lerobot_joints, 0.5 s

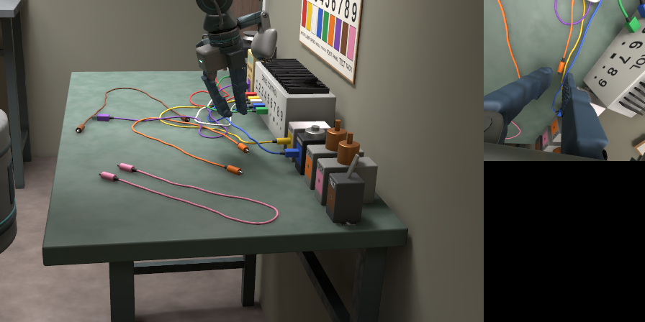R joints 21 33 100 9 35 61, 613 -197 97, 24 1 -97, 97 3 24, 22. Torso joints 137. Base. Camera 5 -1450 520, 41 84 -36, 90 -43 4
{"j1.pos": 20.8, "j2.pos": 32.6, "j3.pos": 99.9, "j4.pos": 9.4, "j5.pos": 34.5, "j6.pos": 60.5, "grip.pos": 24, "t1.pos": 137.0, "forward.pos": 0.0, "left.pos": 0.0, "turn_left.pos": 0.0}

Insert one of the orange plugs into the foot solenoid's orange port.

{"j1.pos": 21.1, "j2.pos": 36.3, "j3.pos": 98.4, "j4.pos": 7.7, "j5.pos": 34.7, "j6.pos": 61.4, "grip.pos": 24, "t1.pos": 136.9, "forward.pos": 0.0, "left.pos": 0.0, "turn_left.pos": 0.0}
